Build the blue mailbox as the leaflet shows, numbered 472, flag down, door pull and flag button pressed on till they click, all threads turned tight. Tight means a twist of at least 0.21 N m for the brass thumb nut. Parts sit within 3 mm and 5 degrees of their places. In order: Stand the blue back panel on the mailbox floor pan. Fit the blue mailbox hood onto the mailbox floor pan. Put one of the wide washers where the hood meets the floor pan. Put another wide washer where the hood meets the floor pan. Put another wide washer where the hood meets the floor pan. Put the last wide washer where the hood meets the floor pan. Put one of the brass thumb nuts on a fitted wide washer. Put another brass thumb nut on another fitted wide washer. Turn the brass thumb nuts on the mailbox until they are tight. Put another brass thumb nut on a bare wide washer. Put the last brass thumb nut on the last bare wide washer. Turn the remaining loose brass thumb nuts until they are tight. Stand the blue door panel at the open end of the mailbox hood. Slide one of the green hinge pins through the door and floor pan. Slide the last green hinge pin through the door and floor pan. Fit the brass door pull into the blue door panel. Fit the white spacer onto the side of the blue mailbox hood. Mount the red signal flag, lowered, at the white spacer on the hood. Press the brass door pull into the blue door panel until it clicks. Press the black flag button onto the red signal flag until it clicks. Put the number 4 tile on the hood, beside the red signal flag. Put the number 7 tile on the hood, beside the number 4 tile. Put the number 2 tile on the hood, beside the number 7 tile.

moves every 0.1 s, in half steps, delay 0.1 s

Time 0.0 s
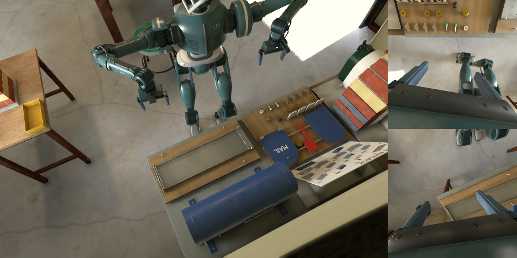C560 R434743419500600500598500521110e376699464 L584744483500600500402500478110e623691547

hold
B501501501
B504505503
B509511506
B513516509
B517521512
B521525515
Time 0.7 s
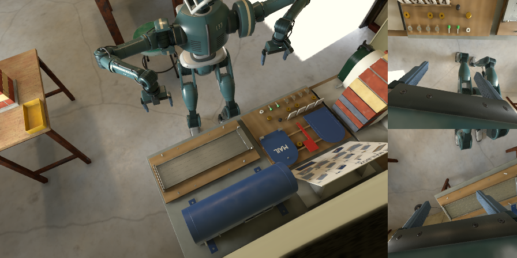C560 R440743416500600500597500523110e382699460 L589744482500600500403500476110e627691547

B524530517
B526533518
B528535520
B529537521
B530538522
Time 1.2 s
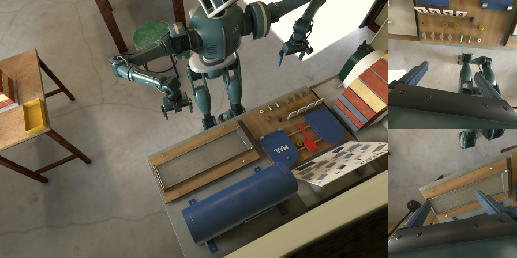C560 R470743403500600500596500529110e411699441 L613744479500600500405500470110e649691547

B531538522
B531538522
B529537521
B527535520
B525531518
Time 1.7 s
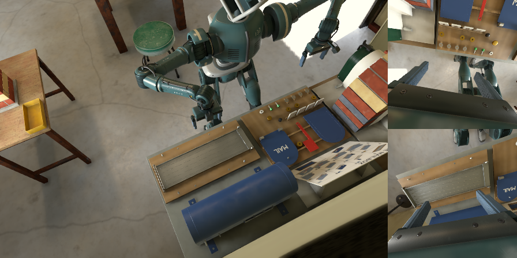C560 R503743390500600500593500537110e441699424 L640744478500600500407500462110e670691548

B523528516
B520524514
B516520511
B512514509
B507509506
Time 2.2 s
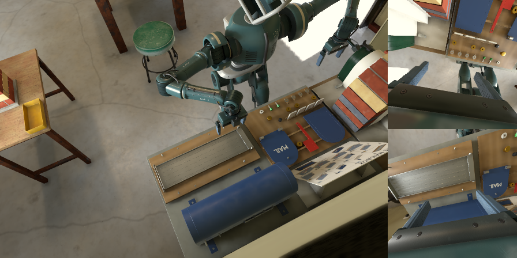C560 R526743384500600500591500542110e461699415 L658745479500600500410500457110e683691550

hold
hold
hold
hold
hold
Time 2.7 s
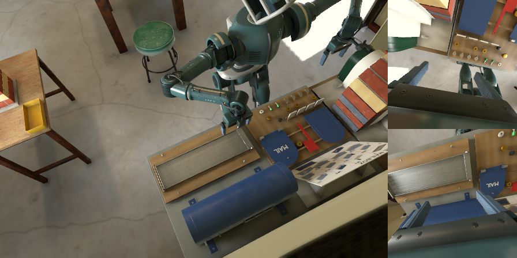C560 R528743383500600500591500542110e462699414 L660744479500600500410500457110e684691550

hold
hold
hold
R503500497498500499500
R512502491496498499500
R523502483491496497500
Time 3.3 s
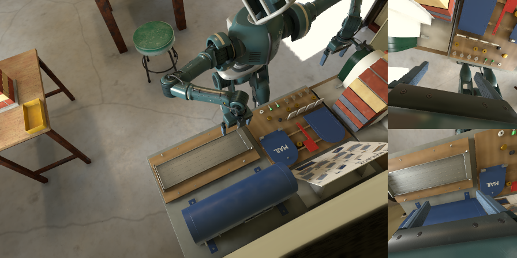C560 R530743382500600499590500543110e462699414 L660744479500600500410500457110e684691550

R538502471486492493500
R556504463480490491500
R571504455474486489500
R590500451469482485500
R607496451467476480500
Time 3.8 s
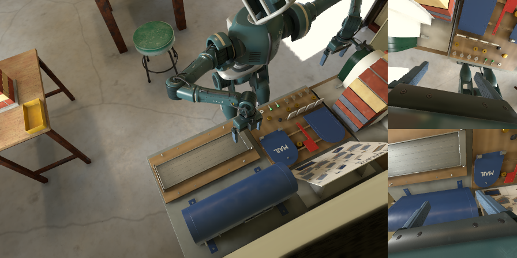C560 R546744372510597480585502552110e470698408 L660744479500600500410500457110e684691550

R627492454463472474500e553512466
R648488461460466471500
R666480475459460466500
R682470495458452462500
R693462520458448457500
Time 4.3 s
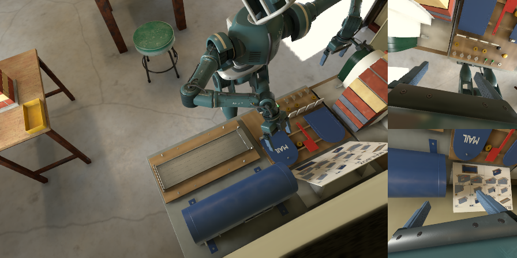C560 R586740364546578458564504577110e487701399 L660744479500600500410500457110e684691550

R697454543457444453500
R694444559456444450500
R676436561454446450500
R654436555451450453500e584534490
R630444546448454460500e578520496
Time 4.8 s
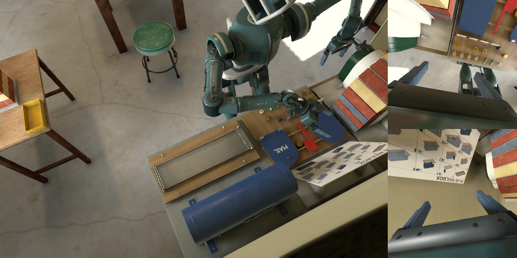C560 R629727376586539466529517594110e505709394 L660744479500600500410500457110e684691550

R610458548446454468500e572514500
R596474553443454475500e571514504
R581496563442452484500e566516506
R570520572441450492500e565510508
R558540576443450499500e564508512
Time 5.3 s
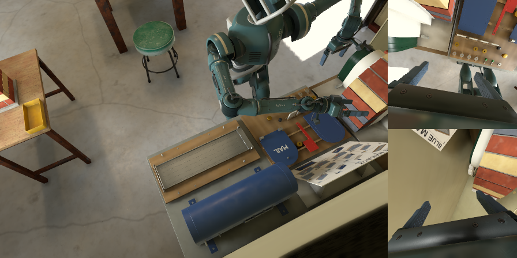C560 R657721393600507501495563577110e528713396 L660744479500600500410500457110e684691550

R544562578446450508500e563508514
R531578573448450515500e558506516
R518592564450452520500e553504517
R506602553453456526500e551504518
R497602539456460529500e548502519
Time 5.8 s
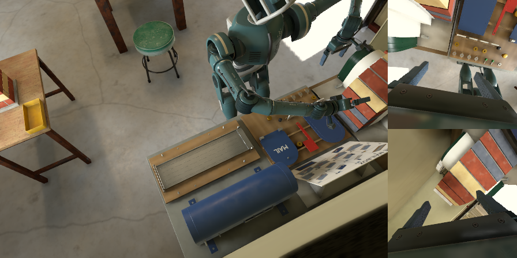C560 R665742411588530536458586531110e543715400 L660744479500600500410500457110e684691550

R487598525457464531500e544502520 Le502502501
R480592514461468533500e539502520 Le502500501
R475584504465474532500e536502519
R473574497470478530500e530502517 Le500504500
R476558491473484527500e526502516 Le502502501
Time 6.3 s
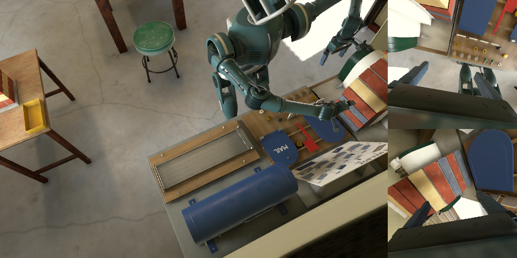C560 R660766414563565542433573488110e553716405 L660744479500600500410500457110e684692550

R478546490477486524500e524500515
R481538489482490519500e517500512
R484526490486494514500e514500507
R489514494493496508500
R497506497497498503500
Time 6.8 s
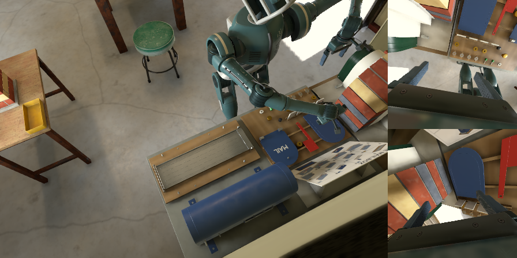C560 R655774411549580536424559472110e557716408 L660744479500600500410500457110e684691550

hold
hold
R500498500
hold
hold
hold
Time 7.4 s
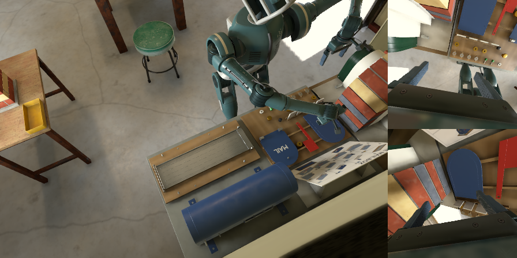C560 R655775411548580535424558471110e557716408 L660744479500600500410500457110e684691550

L500500500499502502500
L499500497497506503500e502510507
L497498497493512508500
L494498494492518512500e506536508
L491498490489524513500e507544509
L486496486486530514500
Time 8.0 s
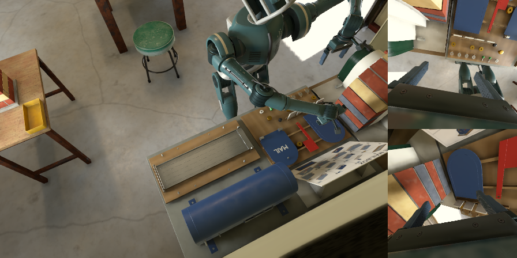C560 R655775411548580535424559471110e557716408 L659744478493600495406492466110e685699552

L480494480483538517500e514568490
L475494476481544517500e516570478
Re501500498 L470492472480550514500e515570469
L467490469479554512500e517566457
L463486468478556509500e514556448
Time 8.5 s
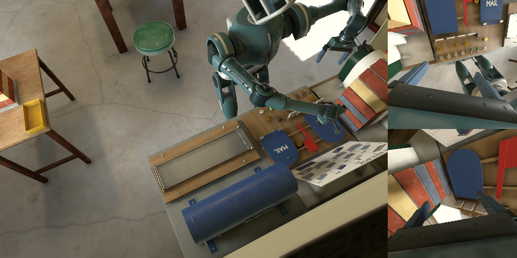C560 R655775411548580535424559471110e557716408 L654743473477596486403477502110e688714548

L462484469478556507500e511548438
L461482471482552504500e511534438
L464484475484548503500e509522444
L471484481485540499500e506516449
L478488486488532498500e503510461
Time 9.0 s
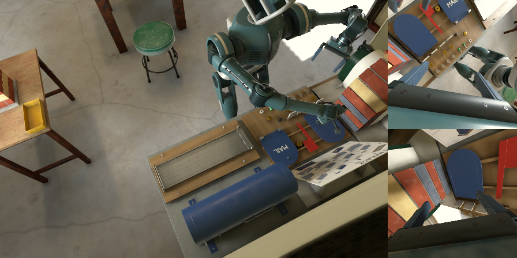C560 R655775411548580535424559471110e557716408 L643738464463592484420478555110e692726531

L484492490492522499500e502504475
L493496495
hold
L500500500500500500500
hold
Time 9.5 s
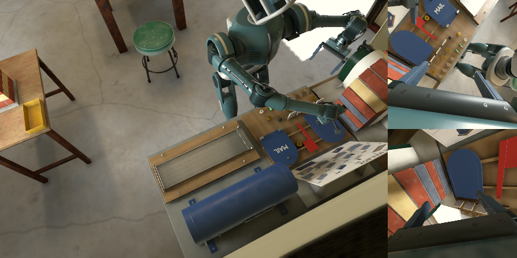C560 R655775411548580535424559471110e557716408 L640737463462591484427481566110e692726527

hold
R498532476494502500460 L519504494495510490460
R493562453489502500460 L539510486491520478460
R483578453487502502460 L545526482489524473460
R472576471487502502460 L540544483490524473460
R468568506487502502460 L533554484490524473460
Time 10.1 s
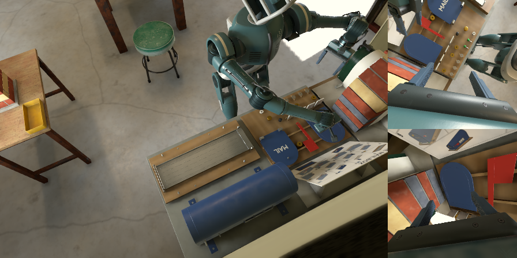C560 R652789403548583527423555467078e556723408 L649742460476596483437498578077e692728526

R473560533489502500460 L529556483492524474460
R487552536494500500460 L528560482493524472460
R496546522496500501464 L526560482493524472460
R502532511 L524560481495526473460
R502520505 L522560480497526473460
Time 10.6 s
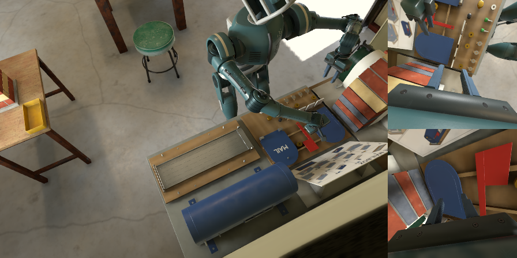C560 R649801409548585522423553465037e554725407 L656756455494598481456514588037e691731527

R502510501 L520560480499524472500
L519560477499524472500
L520560475499524472500
L522558474501526473500
L523556470502524471500
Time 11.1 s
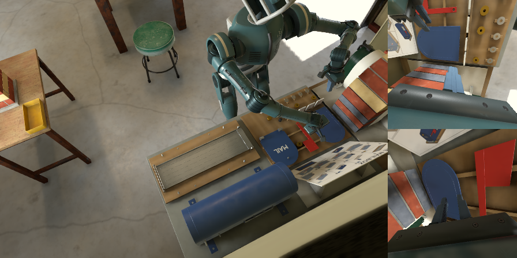C560 R649803409548585522423553465024e555727408 L661773450514597480482522596000e690737524

L527554467504524472500
L529554466506524472500
L532552463506524472500
L536548460506524472500
L539544457508522471500
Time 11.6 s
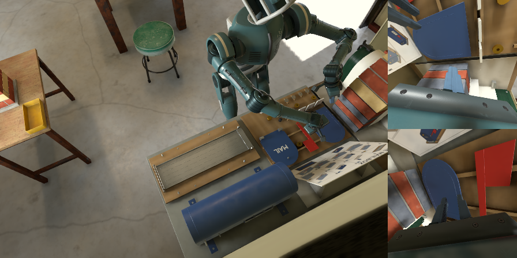C560 R649803409548585522423553465024e555727408 L670788440536591480512517598000e687745516

L543540456510522472500
L545540459509522474500
L541536464508518477500
L532532471507514481500
L519524481505510487500
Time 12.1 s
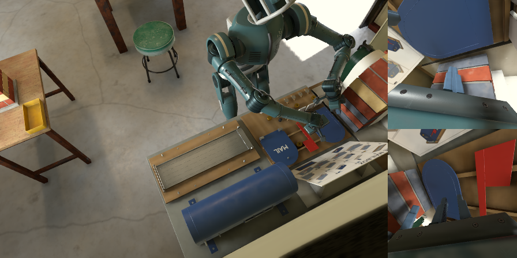C560 R649803409548585522423553465024e555727408 L680798430551584480530504595000e685748509

L512518491503506492500
L505510498501502496500
hold
hold
L500500500
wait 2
R503520499 L503524503
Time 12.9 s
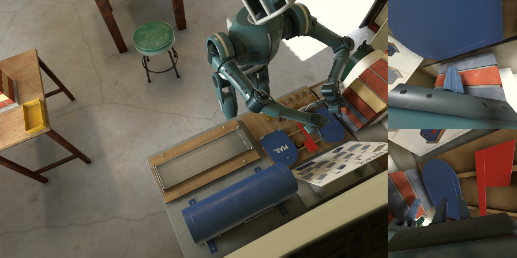C560 R649803409548585522423553465024e555727408 L682801429554582480534500594000e684749507

R505538498500498500500 L506546506500498500500
R504544499 L504552506
R504538499 L499540502
R504528501 L498530499
R503516503 L500522500
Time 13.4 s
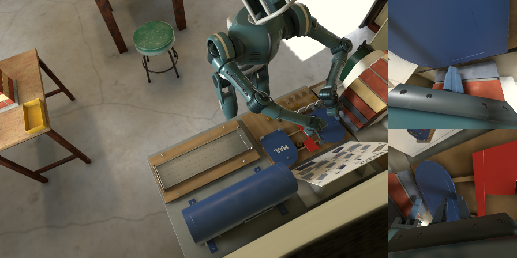C560 R650812409548585523423553464024e558735412 L683811430555582481533500594000e682753508

R502506501 L502512501
L499512502
L499512502502500501500
hold
hold
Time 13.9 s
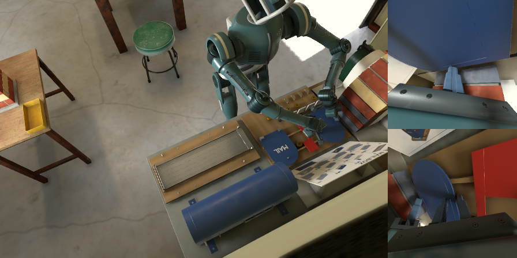C560 R650813409548585522423553464024e558735412 L683812429556581480533500594000e682753508

R507502498
R511500500501500496500 L499510502
R508494501507500486500
R504488501511500474500
R504482501516500467500 L501508503
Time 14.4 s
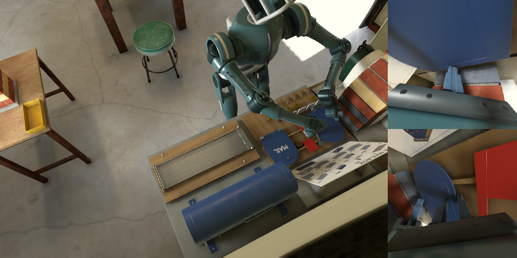C560 R651813409551583524425556465024e557736412 L683812429556581480533500594000e682753508

R503478503517500466500
R505476504517500466500
R505476504517500466500 L499508502
R506476502517500466500 L499506502
R506476502514500467500
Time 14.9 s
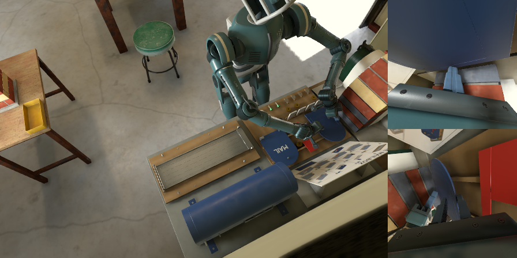C560 R652807410575557535449582476024e543750410 L684811429555581481533500594000e682753508

R509478503511500474500 L499506502
R517480506508500484500 L499506502
R529488513 L499506502
R536496517501500496500 L499506502
R538502520 L499506502
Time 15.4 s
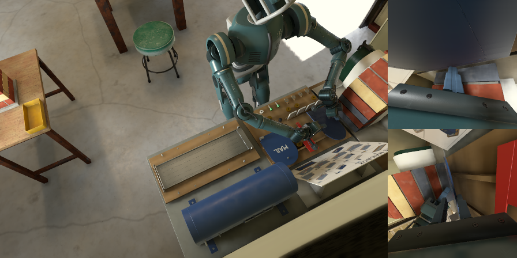C560 R656802411583541538463591482024e545755414 L684811430556581481533500594000e682752508

R533504516
R520504509
hold
hold
R500500500500500500476
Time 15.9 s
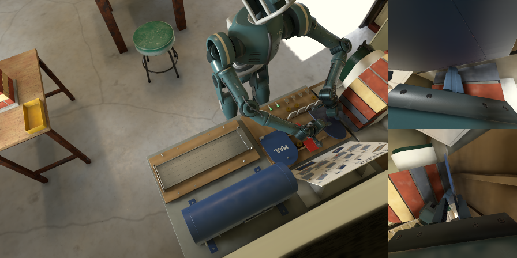C560 R661802414583540539464591483024e549755417 L684811430555581481533500594000e682752508

hold
hold
hold
hold
R503498499500500500500
